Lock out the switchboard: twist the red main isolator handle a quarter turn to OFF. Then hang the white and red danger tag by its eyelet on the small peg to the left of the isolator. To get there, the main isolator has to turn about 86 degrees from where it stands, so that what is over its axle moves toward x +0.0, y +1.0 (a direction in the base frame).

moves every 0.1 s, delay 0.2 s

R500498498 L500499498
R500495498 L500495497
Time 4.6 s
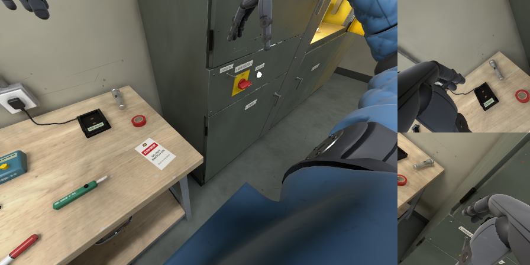C546 R536532373499600500435500576096t517487622i529606624m506607625r482607621e606531327 L432508334500600500565500424096t517513622i529394623m506393625r482393621e423490246

R501488497e503485496 L501488497e504492501
R501480497e505473493 L501480497e505483500
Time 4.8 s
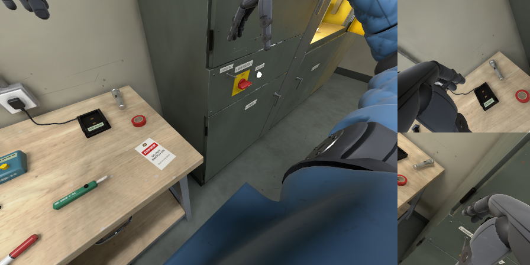C546 R536532373499600499435500576096t517487622i529606624m506607625r482607621e606531327 L432508334500600500565500424096t517513622i529394623m506393625r482393621e423490246

R501476497e506466491 L501476496e505480500
R500481498e505468491 L500481497e505484501
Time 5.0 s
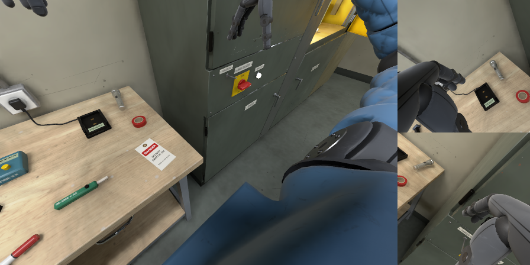C546 R535531374499600499435500576096t517487622i529606624m506607625r482607621e606531327 L432508334500600500565500424096t517513622i529394623m506393625r482393621e423491246

R499487500e504475493 L498489500e504490502
Re502486495 Le503498502
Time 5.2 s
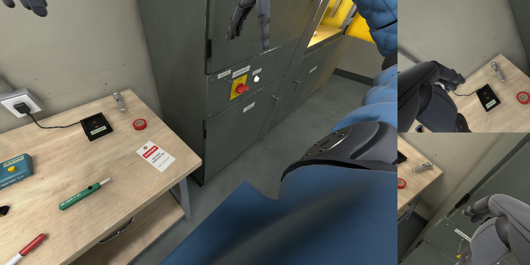C546 R534532375499600500435500576096t517487622i529606624m506607625r482607621e606529327 L431508335500600500565500424096t517513622i529394623m506393625r482393621e423492248

R499499499
hold
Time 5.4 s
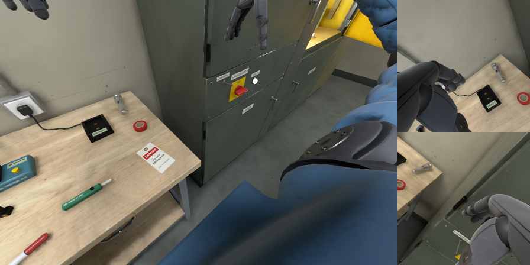C546 R534532376500600499435500576096t517487622i529606623m506607625r482607621e607525326 L430509336500600500565500424096t517513622i529394623m506393625r482393621e423492248

hold
hold
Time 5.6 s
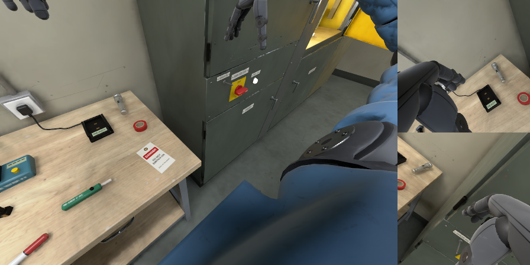C546 R534532376500600499435500576096t517487622i529606623m506607625r482607621e607524325 L430509336500600499565500424096t517513622i529394623m506393625r482393621e423491248

hold
R501500499501500499500
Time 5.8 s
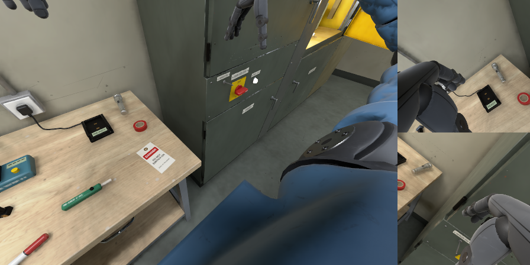C546 R534532376499600499435500576096t517487622i529606623m506607625r482607621e607524325 L430508336500600500565500424096t517513622i529394623m506393625r482393621e423491248

R502503500501499498500
R504506501501498496500e500497499 L500499498
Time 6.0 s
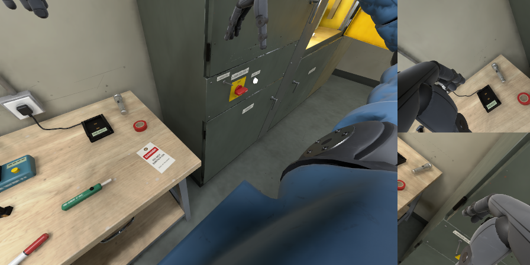C546 R534532376500600500435500576096t517487622i529606623m506607625r482607621e607524325 L430508336500600500565500424096t517513622i529394623m506393625r482393621e423491248

R506509503502497493500e502496497
R509511504503496492500e501497498
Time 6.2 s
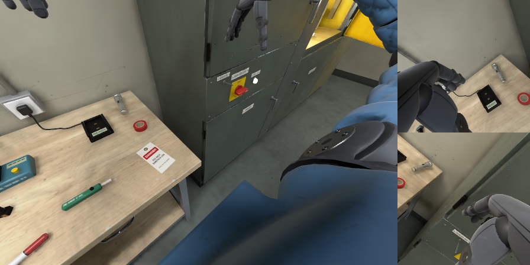C546 R534533376502600500434501575096t517487622i529606623m506607625r482607621e607525325 L430508336500600500565500424096t517513622i529394623m506393625r482393621e423491248

R511515505503495490500e501498498
R513518506503493488500e501498498
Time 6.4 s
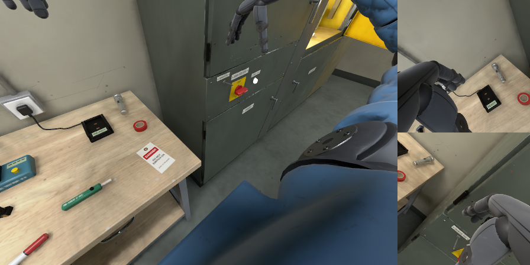C546 R536536378507600502433503574096t517487622i529606623m506607625r482607621e608524325 L430509336500600500565500424096t517513622i529394623m506393625r482393621e423491248

R516521507503492486500e502498497
R519522507503492485500e502498497
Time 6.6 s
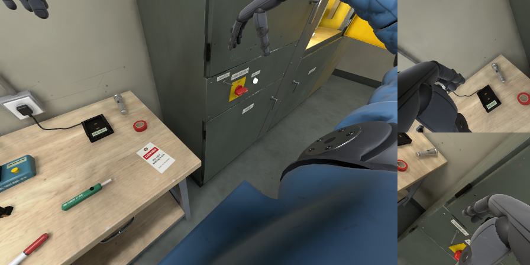C546 R539540379515599505430507571096t517487622i529606623m506607625r482607621e608524324 L430508336500600500565500424096t517513622i529394623m506393625r482393621e423491248

R522523506502491484500e503498496
R524525506501490483500e503501497
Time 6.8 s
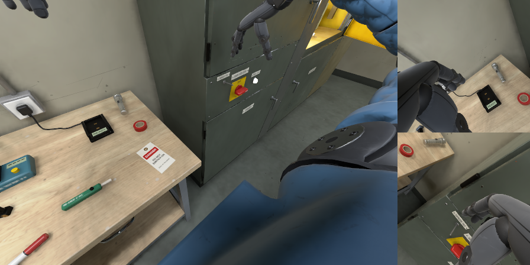C546 R543545382525596508427514567096t517487622i529606623m506607625r482607621e608524323 L430508336500600500565500424096t517513622i529394623m506393625r482393621e423491248

R526527506501489482500e503502497
R528528505501488481500e503503497
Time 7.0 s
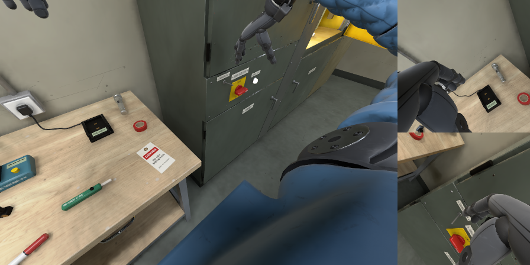C546 R548550384536593511424522561096t517487622i529606623m506607625r482607621e609523322 L430508336500600500565500424096t517513622i529394623m506393625r482393621e423491248

R530527503499487480500e504503496
R532527502498486480500e504504496
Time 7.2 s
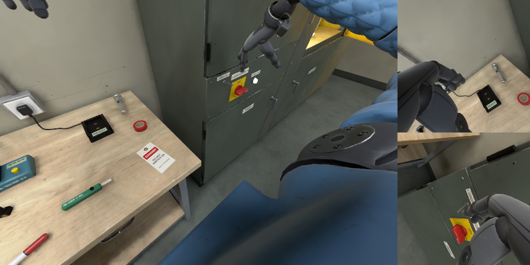C546 R554557386547587516423532555096t517487622i529606623m506607625r482607621e610523321 L430508336500600500565500424096t517513622i529394623m506393625r482393621e423491248

R533528501497486481500e504505496
R532527499496486482500e504505496
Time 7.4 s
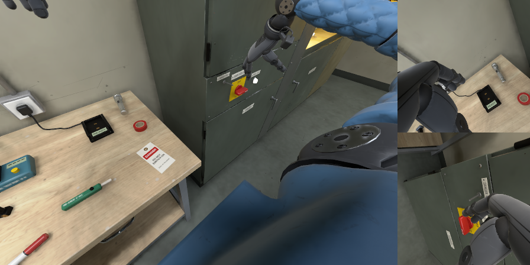C546 R562563387558579520423545546096t517487622i529606623m506607625r482607621e611523320 L430508336500600500565500424096t517513622i529394623m506393625r482393621e423491248

R531526497495485482500e504505496
R531525495494485482500e504506496
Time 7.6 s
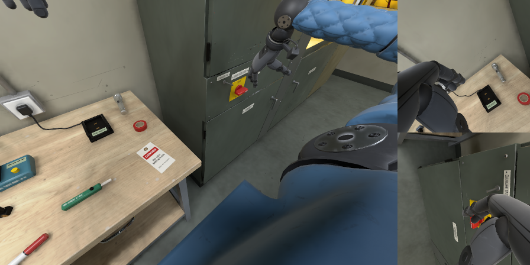C546 R569569387566571525426556537096t517487622i529606623m506607625r482607621e612524319 L430508336500600500565500424096t517513622i529394623m506393625r482393621e423491248

R530525494493486483500e504506496
R529524493492486485500e504507496
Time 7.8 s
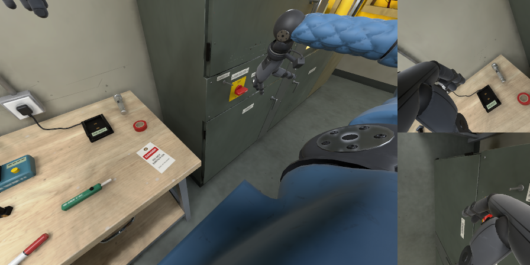C546 R576575387572562531431567526096t517487622i529606623m506607625r482607621e613525317 L430508336500600500565500424096t517513622i529394623m506393625r482393621e423491248

R526522492492486486500e504507496
R524520491492487487500e503506497
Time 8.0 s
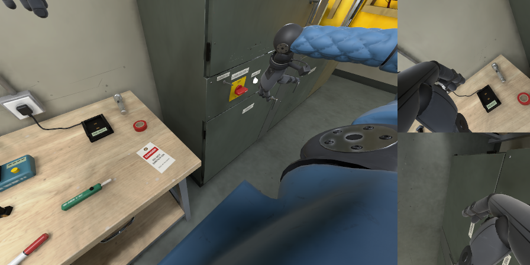C546 R583580386576555535438577515096t517487622i529606623m506607625r482607621e614525316 L430508336500600500565500424096t517513622i529394623m506393625r482393621e423491248

R521519491492488489500e503506497
R519517491492490490500e503506497
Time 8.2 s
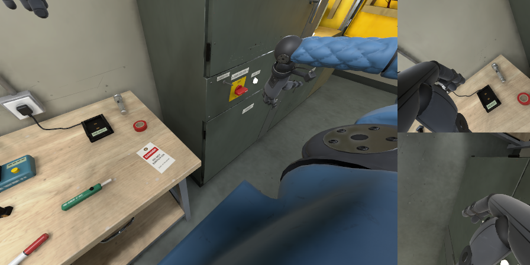C546 R589585385577549540445584504096t517487622i529606623m506607625r482607621e616527314 L430508336500600500565500424096t517513622i529394623m506393625r482393621e423491248

R516515491493491492500e502506498
R513513492494492493500e502506498
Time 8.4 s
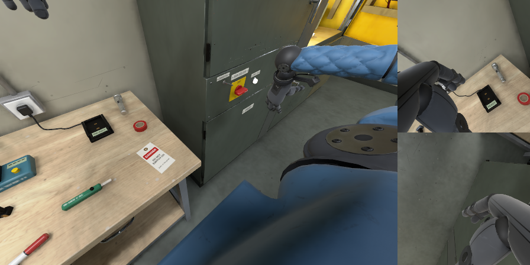C546 R593590384577545544452588494096t517487622i529606623m506607625r482607621e617528313 L430509336500600500565500424096t517513622i529394623m506393625r482393621e423491248

R511510493495493494500e501504499
R508508494495494496500e501503499
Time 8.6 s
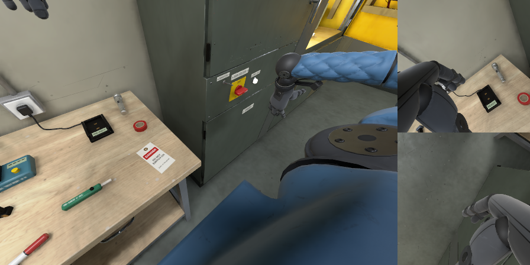C546 R597593382577543547458590486096t517487622i529606623m506607625r482607621e617529312 L430509336500600500565500424096t517513622i529394623m506393625r482393621e423491248

R505504495497496498500e501502499
R503502496498498499500
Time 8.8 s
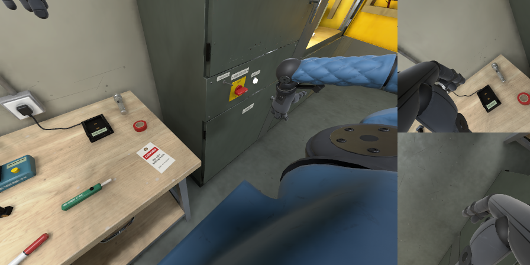C546 R599595381576541550463591481096t517487622i529606623m506607625r482607621e618530312 L430509336500600500565500424096t517513622i529394623m506393625r482393621e423491248

hold
hold
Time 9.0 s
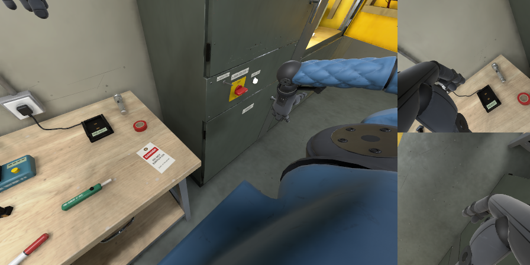C546 R600597381575542551465591478096t517487622i529606623m506607625r482607621e618530311 L430509336500600500565500424096t517513622i529394623m506393625r482393621e423491248

hold
hold
hold
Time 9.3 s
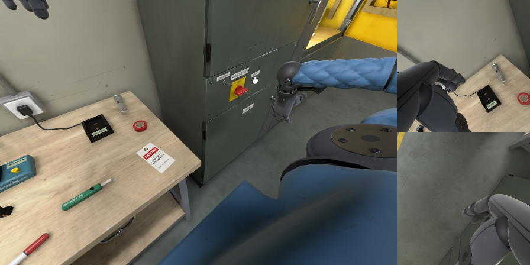C546 R600597381575542551465591477096t517487622i529606623m506607625r482607621e618530311 L430509336500600500565500424096t517513622i529394623m506393625r482393621e423491248

R500497497
R500496497
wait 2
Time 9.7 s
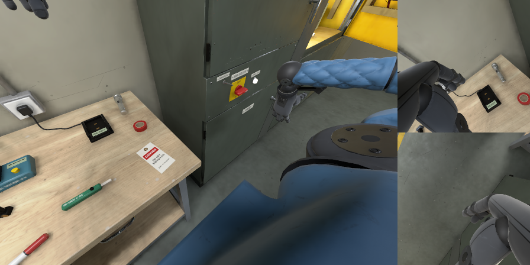C546 R600597380575542551465591477096t517487622i529606623m506607625r482607621e618530311 L430509336500600500565500424096t517513622i529394623m506393625r482393621e423491248

R497500502501496499500t500501500i500499500m500499500r500499500
R493501506502491499500t500506502i499494501m500493500r501493500
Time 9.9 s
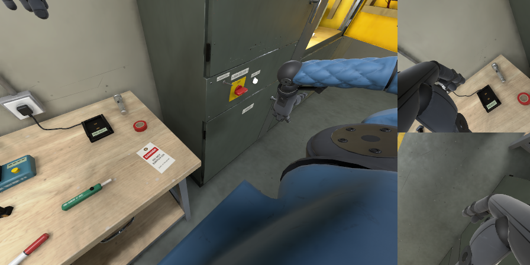C546 R600596380575542551465591477096t517487622i529606623m506607625r482607621e618530311 L430509336500600500565500424096t517513622i529394623m506393625r482393621e423491248

R491501509503488499500t500511502i499489501m500488500r501488500
R489502511503486499500t500515501i499486501m500488500r501489500
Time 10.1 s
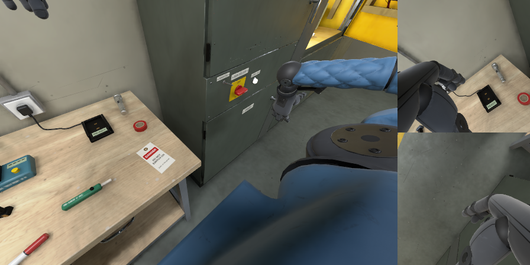C546 R599597381573541554467591476096t517488622i529605624m506606625r482606621e618530311 L430509336500600500565500424096t517513622i529394623m506393625r482393621e423491248

R488502512504484499500t500513500i499488500m500488500r501489500
R487502513504483499500t500509499i499488500m500488500r501488500
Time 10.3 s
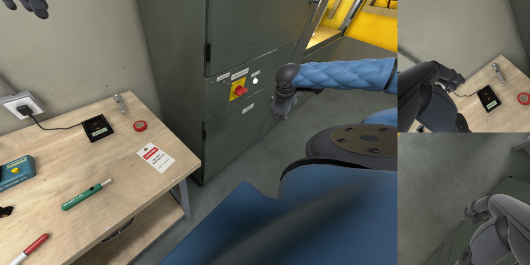C546 R597597384568539562470592475086t517495624i528597625m506598625r483597621e618530311 L430509336500600500565500424096t517513622i529394623m506393625r482393621e423491248

R487503514504483499500t500510500i499489500m500488500r501488500
R487503514504482499500t500513500i499488500m500488500r501488500
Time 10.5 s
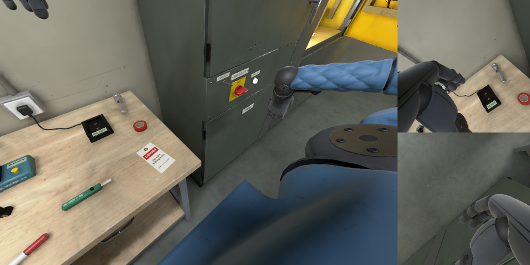C546 R594598388560537571473593475069t517504624i527589625m506591625r483591621e618530311 L430509336500600500565500424096t517513622i529394623m506393625r482393621e423491248

R488503514504482499500t500513500i499489500m500488500r501488500
R488503514504483499500t500510500i500495500m500495500r500495500
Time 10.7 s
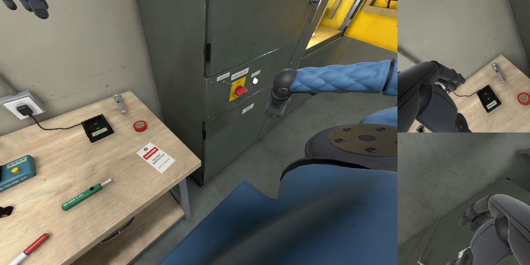C546 R591599391551534579478594474057t517509624i527582625m506583625r484583621e618530312 L430509336500600500565500424096t517513622i529394623m506393625r482393621e423491248

R487503514504483499500t500502500i500496500m500495500r500495500
R487503514504482499500t500502500m500497500
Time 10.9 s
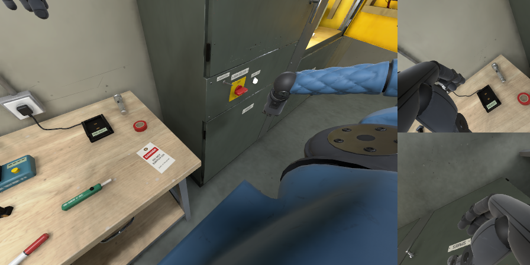C546 R588600395540531586482595474041t517518624i526575625m506576625r485576621e618530312 L430509336500600500565500424096t517513622i529394623m506393625r482393621e423491248

R488502515504482498500i500497500m500498500e500505501
R488502515504483498500t500509498i499494499m500497499
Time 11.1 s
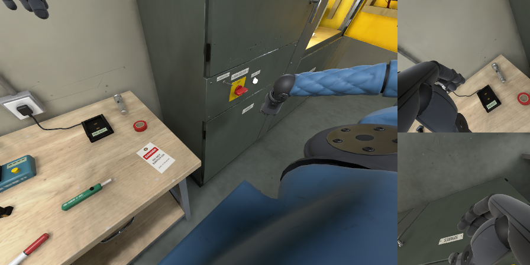C546 R584601399528528592486596475038t517520624i526573625m506574625r485574621e617530312 L430509336500600500565500424096t517513622i529394623m506393625r482393621e423491248

R488502515504483499500t500501500i500499500m500499500
R489503515503482499500i500502500
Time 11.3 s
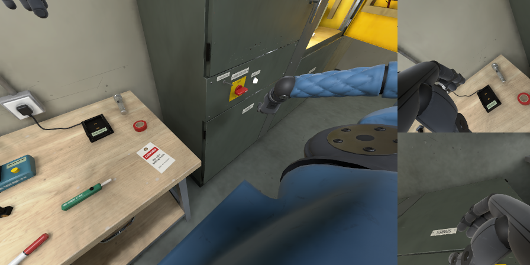C546 R581601403516525595491597476035t517521624i526572625m506573625r485573621e617530313 L430508336500600500565500424096t517513622i529394623m506393625r482393621e423491248

R488503515503482499500
R487502516504483499500
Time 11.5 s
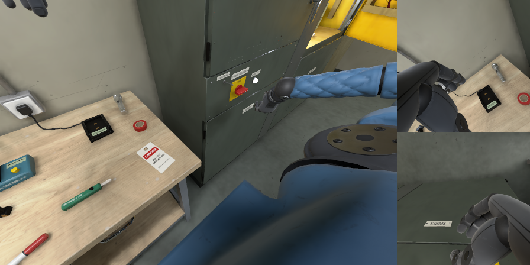C546 R578602406504522597495597478030t517524623i526570625m506572624r485573621e617531313 L430508336500600500565500424096t517513622i529394623m506393625r482393621e424491248

R487503516504483499500
R487503517504483499500
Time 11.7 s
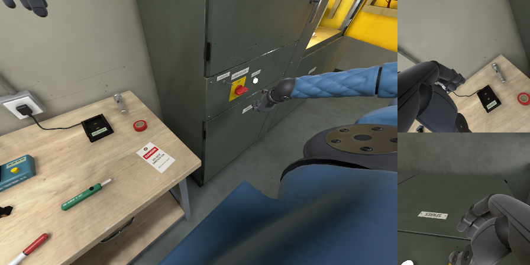C546 R575603410491520598498598480034t517522624i526572625m506572625r485573621e616531314 L430508336500600500565500424096t517513622i529394623m506393625r482393621e424491248

R484503520504484499500
R482501523503486499500
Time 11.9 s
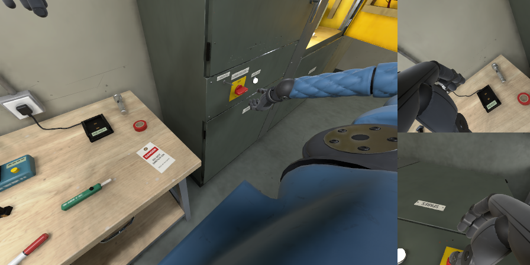C546 R572604414478517596501598483034t517522624i526572625m506572625r485573621e615532316 L430508336500600500565500424096t517513622i529394623m506393625r482393621e424491248

R480500523502491499500
R481499521
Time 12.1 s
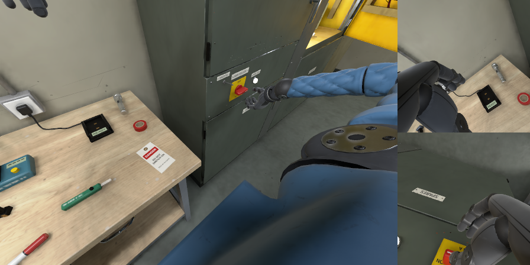C546 R568605419467515593504599486034t517522624i526572625m506572625r485573621e613533319 L430508336500600500565500424096t517513622i529394623m506393625r482393621e423491248

R484498517
R489498512500500500500
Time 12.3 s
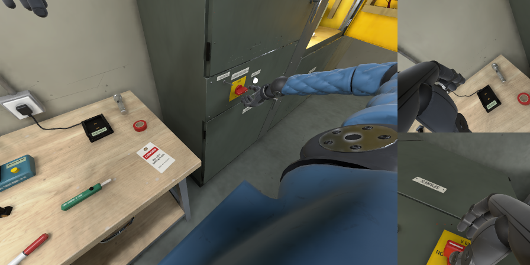C546 R563605424462514592505599487034t517522624i526572625m506572625r485573621e611536323 L430508336500600500565500424096t517513622i529394623m506393625r482393621e423491248

R494498505
hold
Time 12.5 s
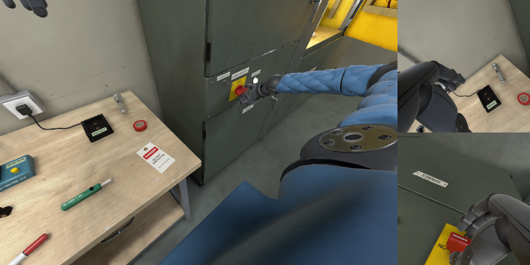C546 R560605428462514592505599487034t517522624i526572625m506572625r485573621e608539326 L430508336500600500565500424096t517513622i529394623m506393625r482393621e424491248

hold
Rt500503500i500497500m500497500r500497500
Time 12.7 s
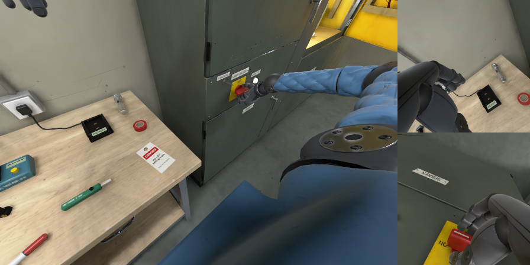C546 R559605429462514591505599487034t517522624i526572625m506572625r485573621e607540327 L430508336500600500565500424096t517513622i529394623m506393625r482393621e424491248

Rt500505500i500495500m500495500r500495500
Rm500495500r500495500
Rt500504500i500495500m500495500r500495500
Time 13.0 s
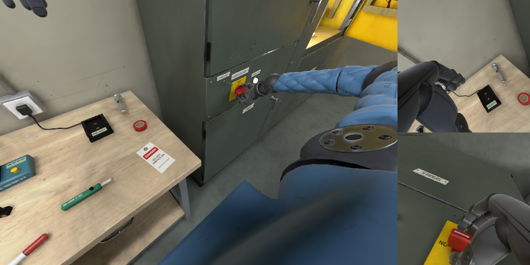C546 R559605429462514592505599487033t517522624i526572625m506571625r485572621e607540327 L430508336500600500565500424096t517513622i529394623m506393625r482393621e423491248

Rt500504500i500495500m500495500r501494500
Rt500504500i500495500m500495500r501494500
